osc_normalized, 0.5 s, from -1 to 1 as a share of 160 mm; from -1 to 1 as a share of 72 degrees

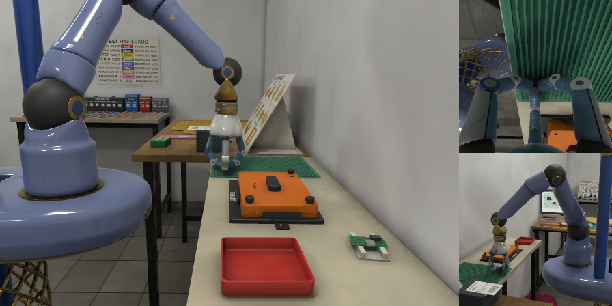R 399 196 810, -1 0 -100, 87 -50 -1, 11, tips 0 -14 132, 12 6 131, -12 6 131. Base. Camera 398 -673 1047, 1 98 -22, 100 -1 1

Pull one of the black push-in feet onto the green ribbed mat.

[0.000, 0.000, 0.000, 0.000, 0.000, 0.000, 0.75, 0.000, -0.048, 0.016, 0.040, 0.025, 0.017, -0.049, 0.029, 0.021, 0.000, 0.000, 0.000]
